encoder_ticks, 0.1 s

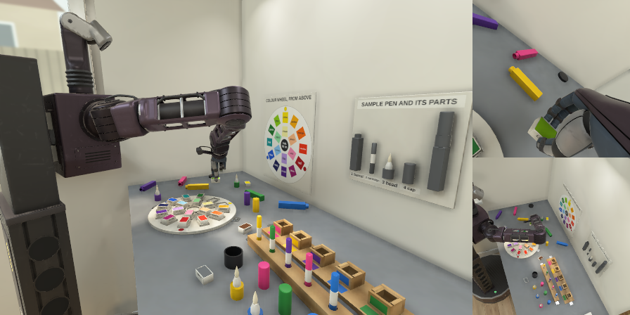R joints 104 54 -123 116 76 -31 18, 466 -123 78, 0 -1 -100, 63 77 0, 19, tips 13 23 104, 20 55 105, 5 55 105, -9 36 47, -18 35 43. Torso joints 619. Base. Camera -195 -814 349, 74 65 -19, 66 -75 -1
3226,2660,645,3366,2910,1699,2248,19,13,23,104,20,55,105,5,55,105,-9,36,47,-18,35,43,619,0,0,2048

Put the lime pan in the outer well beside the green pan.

3224,2705,645,3360,3110,1699,1932,5,13,38,99,19,50,104,5,46,102,-9,36,47,-18,34,44,620,0,0,2048
